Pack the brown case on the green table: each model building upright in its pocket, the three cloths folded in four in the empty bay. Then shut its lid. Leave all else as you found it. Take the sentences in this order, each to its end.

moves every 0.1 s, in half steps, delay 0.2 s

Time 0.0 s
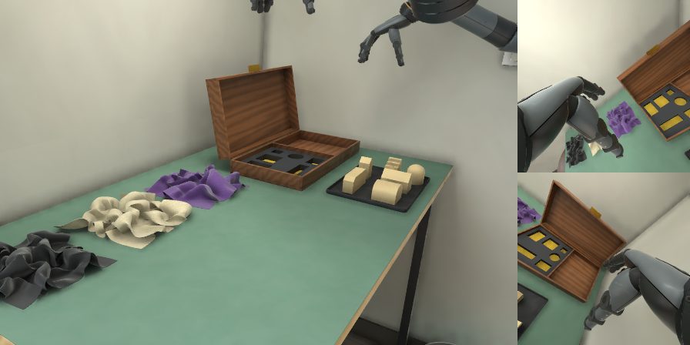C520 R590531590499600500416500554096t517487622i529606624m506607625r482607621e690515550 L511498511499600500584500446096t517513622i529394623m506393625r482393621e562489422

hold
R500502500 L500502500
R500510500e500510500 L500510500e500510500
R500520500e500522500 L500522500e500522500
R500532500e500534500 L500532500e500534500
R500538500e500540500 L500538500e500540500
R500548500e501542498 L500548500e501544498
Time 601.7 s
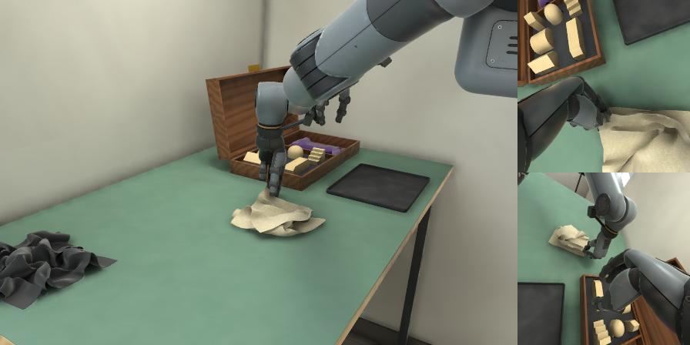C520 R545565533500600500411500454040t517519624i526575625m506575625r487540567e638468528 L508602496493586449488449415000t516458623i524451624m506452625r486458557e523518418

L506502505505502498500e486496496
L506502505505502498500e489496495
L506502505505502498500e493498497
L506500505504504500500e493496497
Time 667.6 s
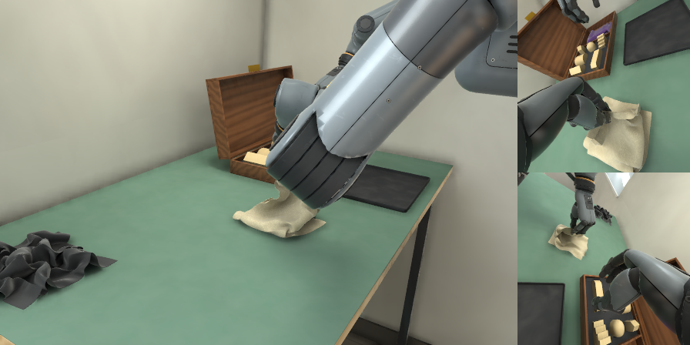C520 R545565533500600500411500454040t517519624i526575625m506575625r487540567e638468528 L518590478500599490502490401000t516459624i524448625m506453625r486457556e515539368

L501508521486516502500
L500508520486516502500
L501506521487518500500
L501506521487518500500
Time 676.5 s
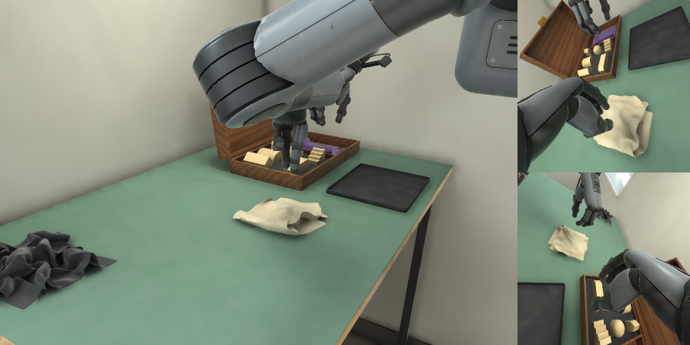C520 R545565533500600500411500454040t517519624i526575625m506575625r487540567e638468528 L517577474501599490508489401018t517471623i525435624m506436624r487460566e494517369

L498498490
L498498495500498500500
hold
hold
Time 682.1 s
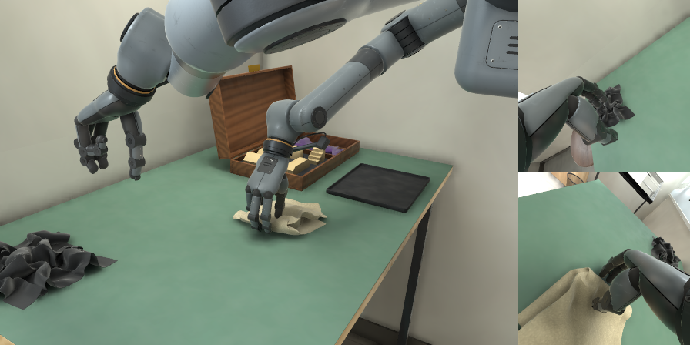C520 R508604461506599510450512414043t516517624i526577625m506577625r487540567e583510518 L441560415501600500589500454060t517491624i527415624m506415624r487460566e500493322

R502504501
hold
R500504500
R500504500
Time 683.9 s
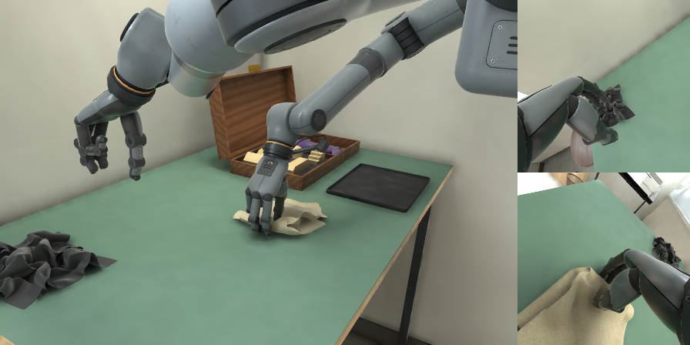C520 R507606461506599510450511414035t516522624i526574625m506573625r487540567e583511518 L441560415501600500589500454060t517491624i527415624m506415624r487460566e500494322

Rt500505500i499494500m500494500
Rt500505500i499494500m500494500
R499504502t500505500i499493500m500494500
Rt500506500i499493500m500494500
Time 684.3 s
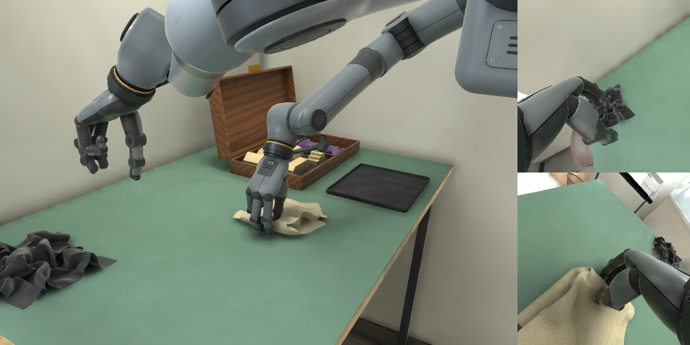C520 R508606462506599510450512414023t517528624i525568625m506566625r487540567e583511518 L441560415501600500589500454060t517491624i527415624m506415624r487460566e500494322

R501502503t500506499i499493499m500494499
Rt500506499i499491499m500494499
Rt500506499i499492499m500494499
R500502500t500504500m500495500
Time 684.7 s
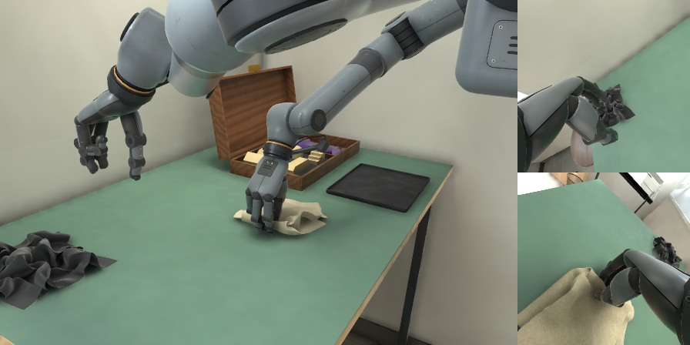C520 R508606462506599510450512414010t517534624i525562625m506559625r487540567e583511518 L442560415501600500589500454060t517491624i527415624m506415624r487460566e500493322

Rt500504500i499493499m500495500
Rt500505500i499493500m500495500
Ri499493499m500493499
Rt500504499m500497499
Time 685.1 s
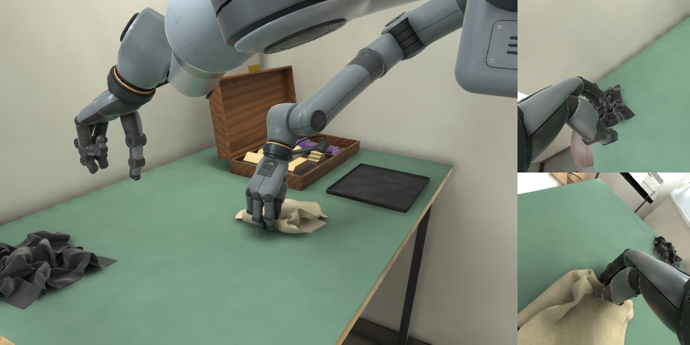C520 R508606462506599510450512414002t516537624i524556625m506555625r487540567e583511518 L441560415501600500589500454060t517491624i527415624m506415624r487460566e500493322

R501504503t502517494i499490496m500491495r500500499
Rt503528489i499484494m500486492r500500497
R502502501t505536483i498480491m500482489
Rr500500497
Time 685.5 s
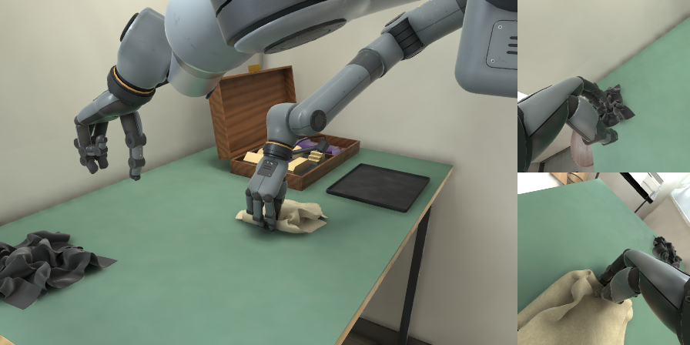C520 R508606462506599510450512414000t516537625i524553626m506553626r487540567e583511518 L441560415501600500589500454060t517491624i527415624m506415624r487460566e500493322

R502502501r500500497
R503502504r500500497
R503504504m500482490r500500497
R505504504r500500497
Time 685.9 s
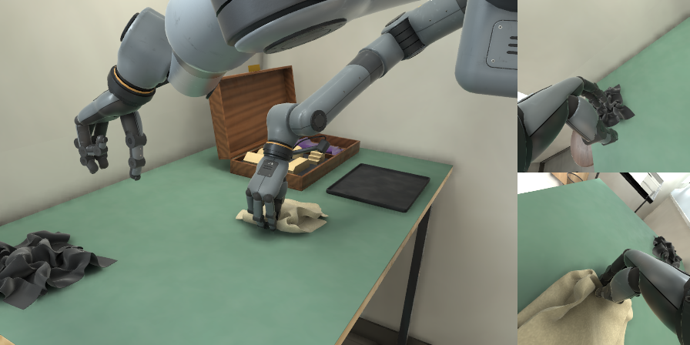C520 R508606462506599510450512414000t516538624i524553626m506553626r487541563e583511518 L442560415501600500589500454060t517491624i527415624m506415624r487460566e500493322

R504504506
R504502506r500501497
R505502504
R504502506
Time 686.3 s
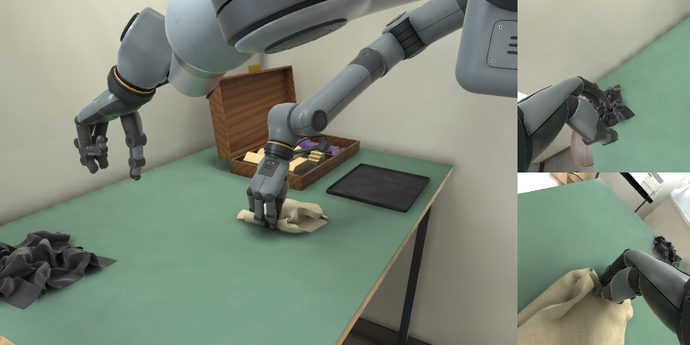C520 R508606463506599510450512414000t516537625i524552625m506552626r487541559e583511518 L442560415501600500589500454060t517491624i527415624m506415624r487460566e500493322

Rr500501499
R505502504
R505502504
R504502506r500501500
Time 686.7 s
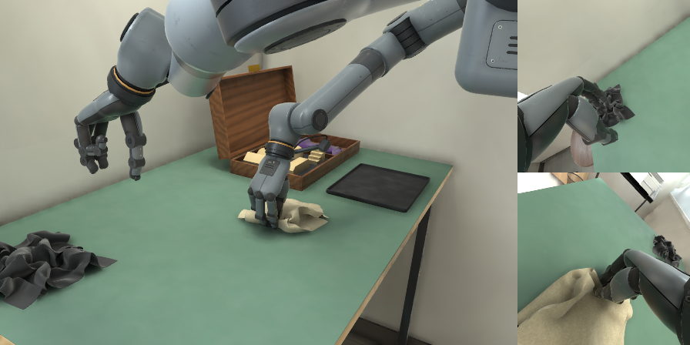C520 R509606464506599510450512414000t517537625i524553625m506552626r487542557e584511519 L442560415501600500589500454060t517491624i527415624m506415624r487460566e500494322

hold
R503502504
hold
hold
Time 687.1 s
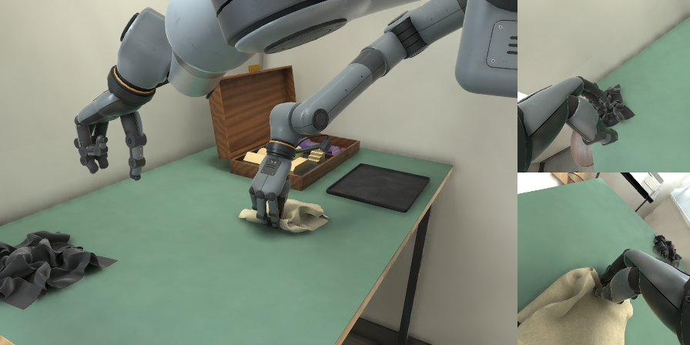C520 R509606464506599510450512414000t517537625i524552625m506552626r486543556e584511519 L442560415501600500589500454060t517491624i527415624m506415624r487460566e500494322

hold
hold
hold
hold
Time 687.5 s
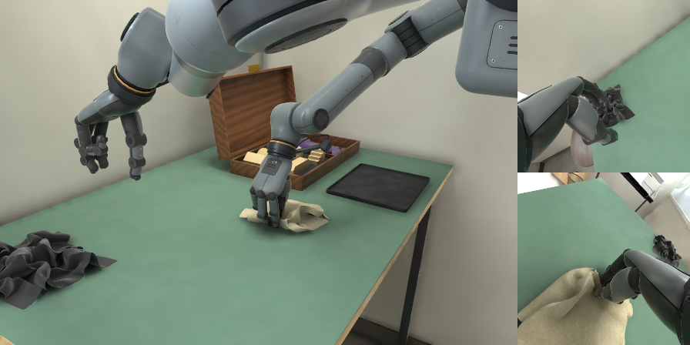C520 R510606465506599510450512414000t517537625i524552625m506552626r486543556e585510519 L442560415501600500589500454060t517491624i527415624m506415624r487460566e500493322

hold
hold
hold
hold
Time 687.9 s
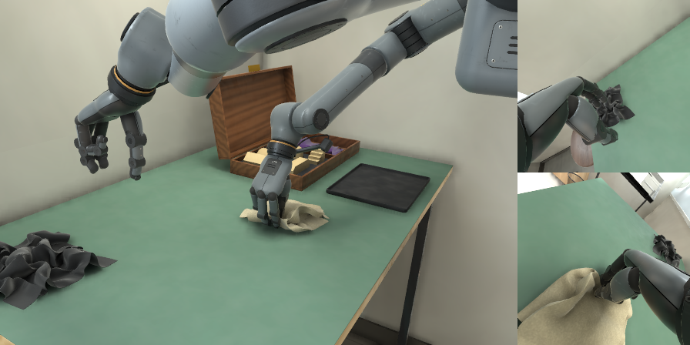C520 R510606465506599510450512414000t517536625i524552625m506551625r486543556e585510519 L442560415501600500589500454060t517491624i527415624m506415624r487460566e500493322

R500498500
R499492502
R501484503
R501478503
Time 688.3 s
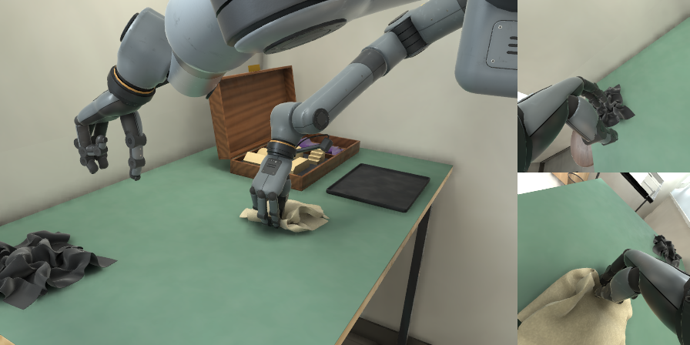C520 R510606465506599510450512414000t517537625i524552625m506552626r486543556e585510520 L441560415501600500589500454060t517491624i527415624m506415624r487460566e500494322

R501478503
R501476503
R501476503
R503476504
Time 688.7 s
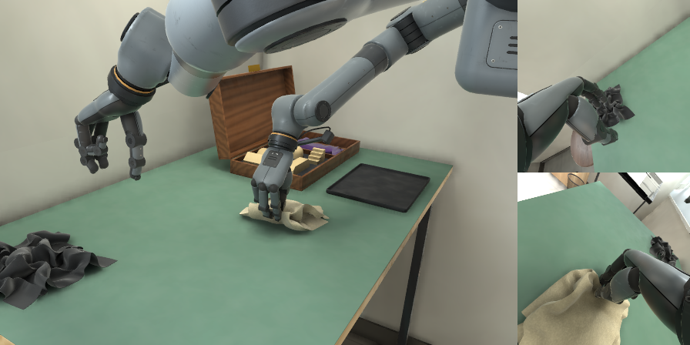C520 R510602466506599510450512414000t517536625i524552625m506551625r486543556e586508521 L442560415501600500589500454060t517491624i527415624m506415624r487460566e500493322

R502476505
R501476503
R503476504
R501476503
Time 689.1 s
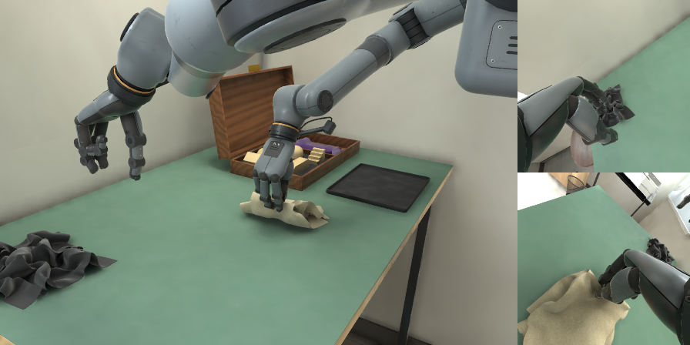C520 R511596467506599510450512414000t517536625i524552625m506550625r486543556e587505523 L441560415501600500589500454060t517491624i527415624m506415624r487460566e500493322

R501482503
R501488503
hold
R500498500
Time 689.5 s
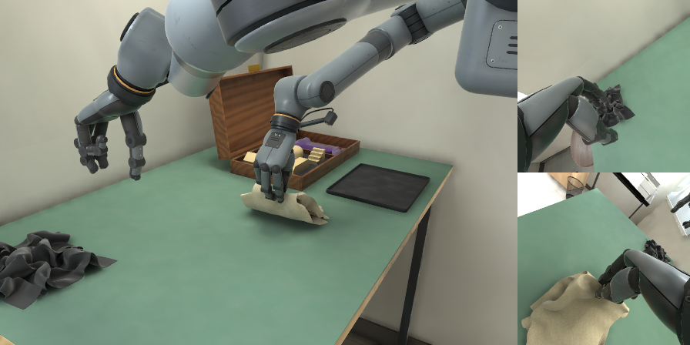C520 R511592467506599510450512414000t517535625i524551625m506550625r486543556e589503525 L441560415501600500589500454060t517491624i527415624m506415624r487460566e500493322

hold
hold
hold
hold
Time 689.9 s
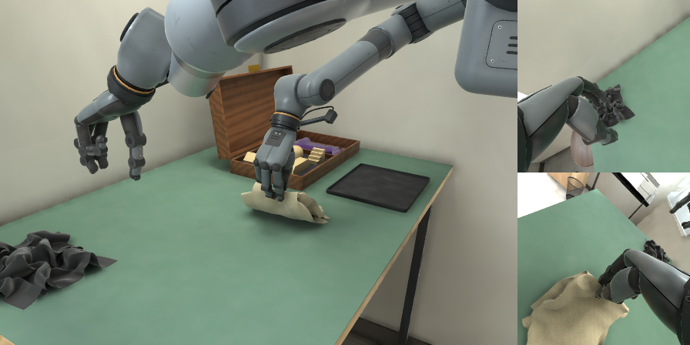C520 R511592467506599510450512414000t517536625i524551625m506550625r486543556e589502525 L441560415501600500589500454060t517491624i527415624m506415624r487460566e500493322

hold
hold
hold
hold
